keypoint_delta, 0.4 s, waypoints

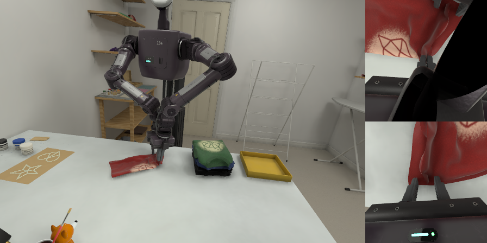R -106 527 928, 3 100 -8, -96 0 -29, 34. L -80 501 821, -12 99 3, 86 9 50, 2. Base. Camera 548, 2 34 94, 100 -7 0

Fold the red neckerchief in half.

R507501503508499502493499497 L500500500504500502496500498 B500500500
